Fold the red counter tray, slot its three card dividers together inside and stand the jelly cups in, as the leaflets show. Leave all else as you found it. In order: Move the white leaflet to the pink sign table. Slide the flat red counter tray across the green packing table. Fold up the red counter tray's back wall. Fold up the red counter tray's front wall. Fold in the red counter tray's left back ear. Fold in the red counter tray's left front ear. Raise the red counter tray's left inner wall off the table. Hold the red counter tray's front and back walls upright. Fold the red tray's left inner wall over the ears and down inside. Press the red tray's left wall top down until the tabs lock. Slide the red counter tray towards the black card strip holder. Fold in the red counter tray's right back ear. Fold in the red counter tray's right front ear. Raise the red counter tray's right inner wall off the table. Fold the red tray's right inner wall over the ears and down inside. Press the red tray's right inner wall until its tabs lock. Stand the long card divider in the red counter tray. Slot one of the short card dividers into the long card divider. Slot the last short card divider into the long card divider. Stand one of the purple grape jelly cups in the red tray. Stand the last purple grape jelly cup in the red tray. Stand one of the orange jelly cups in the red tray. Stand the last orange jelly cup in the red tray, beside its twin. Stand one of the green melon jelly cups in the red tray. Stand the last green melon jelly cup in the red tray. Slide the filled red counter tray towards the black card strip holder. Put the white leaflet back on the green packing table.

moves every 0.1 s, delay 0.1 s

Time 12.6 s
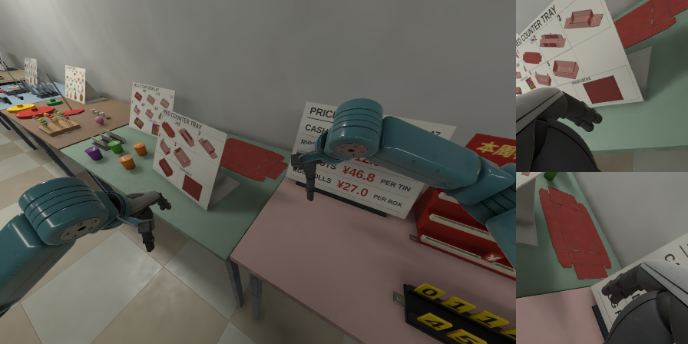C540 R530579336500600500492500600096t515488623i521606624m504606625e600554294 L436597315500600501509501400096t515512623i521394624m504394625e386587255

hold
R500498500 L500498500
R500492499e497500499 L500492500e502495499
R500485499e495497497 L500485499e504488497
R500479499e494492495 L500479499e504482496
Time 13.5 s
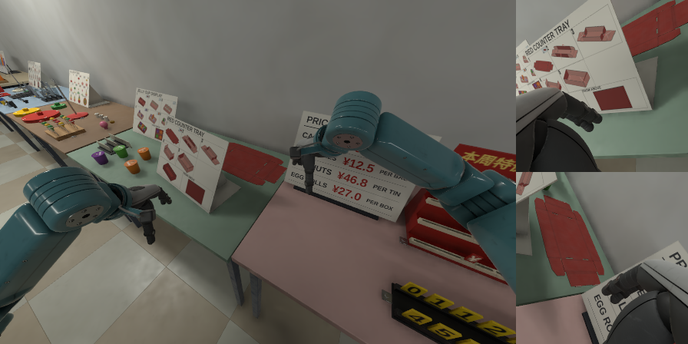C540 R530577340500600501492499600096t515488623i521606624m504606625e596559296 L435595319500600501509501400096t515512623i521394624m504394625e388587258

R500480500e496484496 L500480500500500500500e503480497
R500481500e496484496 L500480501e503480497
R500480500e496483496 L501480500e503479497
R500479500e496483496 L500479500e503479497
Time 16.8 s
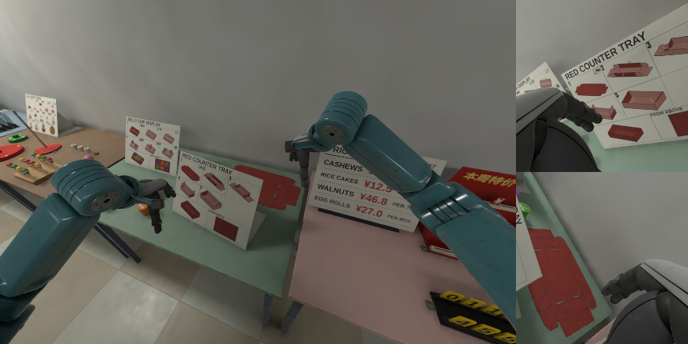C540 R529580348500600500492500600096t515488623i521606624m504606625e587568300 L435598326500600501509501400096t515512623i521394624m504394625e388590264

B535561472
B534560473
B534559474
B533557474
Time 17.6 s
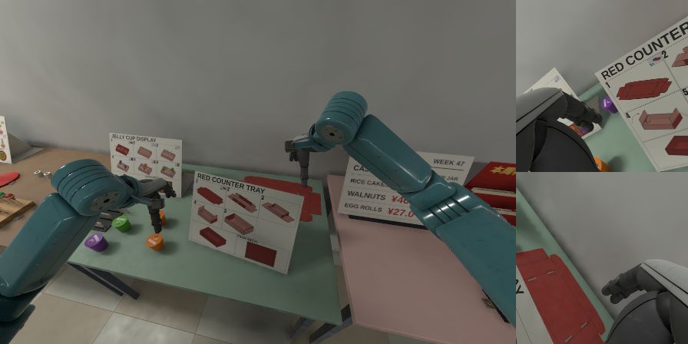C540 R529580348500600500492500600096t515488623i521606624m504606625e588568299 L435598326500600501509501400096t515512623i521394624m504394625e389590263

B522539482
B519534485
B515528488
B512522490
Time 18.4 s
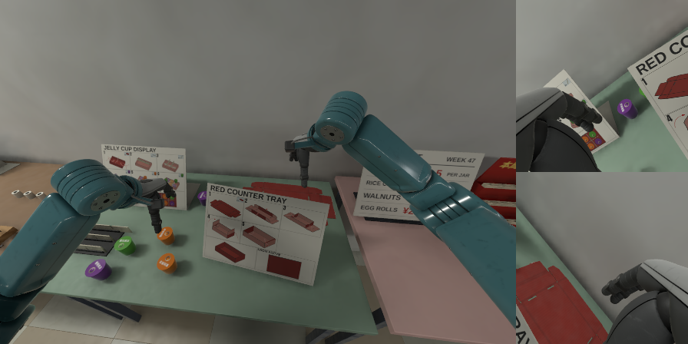C540 R529580348500600500492500600096t515488623i521606624m504606625e591568299 L435598326500600501509501400096t515512623i521394624m504394625e392590261

hold
hold
hold
hold
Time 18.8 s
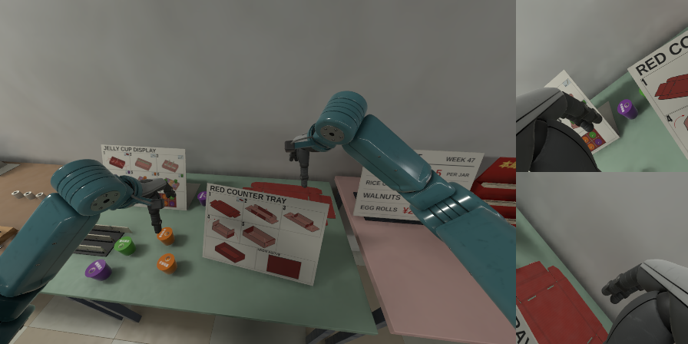C540 R529580348500600500492500600096t515488623i521606624m504606625e590568299 L435598326500600501509501400096t515512623i521394624m504394625e391590261

hold
R490504504495505500500t500502501i500498501m500498500e489491508
R478509509489509501500t500507501i500493501m500492500e478483515
R472512513486511501500t500511501i500489501m500488500e472477518
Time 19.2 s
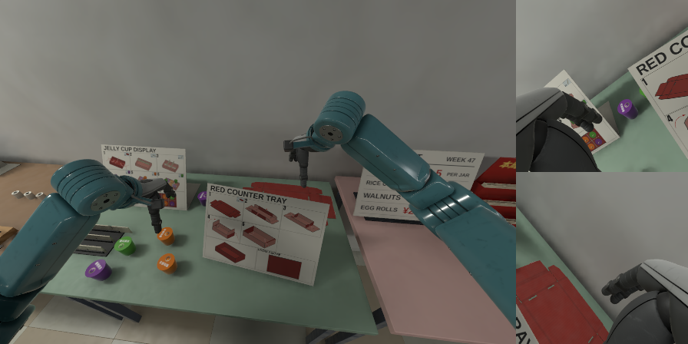C540 R526581349499600495496505600096t515489624i521604625m504605625e585565302 L434598326500600501509501400096t515512623i521394624m504394625e391590261

R473513513486512501500t500512500i500487500m500488500e471479516
R474512512487512501500t500512500i500489500m500488500e466486513
R474512511487512501500t500512500i500489500m500488500
R476514509488511501500t500514500i500488500m500488500
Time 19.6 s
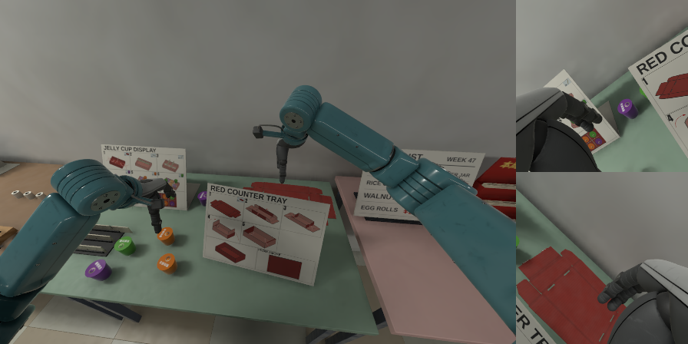C540 R515586353495597475513526596069t515505624i521588625m504589625e571558308 L435598326500600501509501400096t515512623i521394624m504394625e391590261

R480518506490510501500t500513500i500489500m500488500
R486522499494506501500t500511500i500488500m500488500
R493525494t500508500i500495500m500495500
R498517494t500502500i500495500m500495500
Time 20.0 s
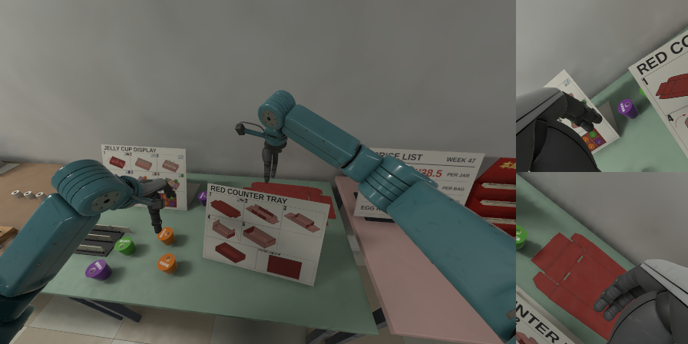C540 R507594354491592463523538590039t515520624i521573626m504574625e564561308 L435598326500600501509501400096t515512623i521394624m504394625e391590261

Rt500502500
Rt500505499i500494499m500497499
R499500500t500501500i500499500m500499500
Rt500501500
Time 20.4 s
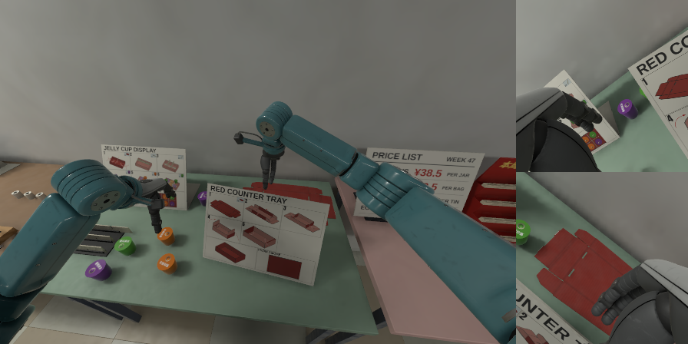C540 R507597353491593464523538590030t515524624i521568625m504570625e564562308 L435598326500600501509501400096t515512623i521394624m504394625e391590261

R501505498t500503500i500496500m500496500
R502512495500499500500t500504500m500495500
R502518492t500504500i500495500m500495500
R501519491t500504500i500496500m500495500
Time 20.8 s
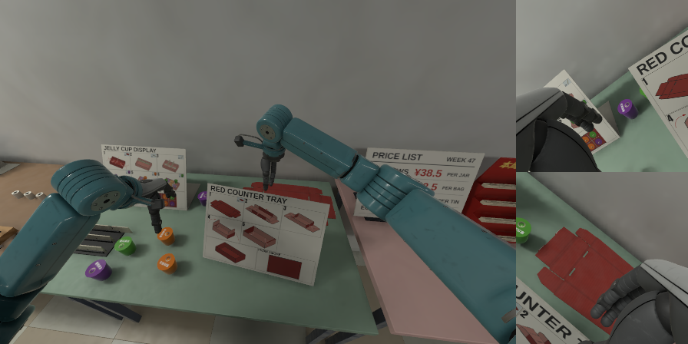C540 R507600352491593464522537590024t515527624i521565625m504566625e566565307 L435598326500600501509501400096t515512623i521394624m504394625e391590261

R500519492i500495500m500495500
R499519493t500504500i500495500m500495500
R499514495t500504500i500495500m500495500
R499507497t500504500i500495500m500495500
